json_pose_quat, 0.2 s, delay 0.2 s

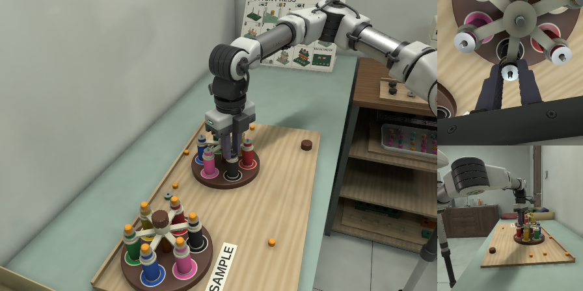R 682 171 102, 0 0 -100, -42 -91 0, 20. Base. Camera 406 742 576, 39 -71 -58, -89 -45 -5
{"arm": {"position": [0.682, 0.171, 0.102], "rotation": [0.001, -0.977, 0.213, 0.000], "gripper": 0.020}, "base": [0.000, 0.000, 0.000]}

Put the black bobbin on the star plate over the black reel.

{"arm": {"position": [0.682, 0.171, 0.101], "rotation": [0.002, -0.977, 0.212, -0.001], "gripper": 0.034}}
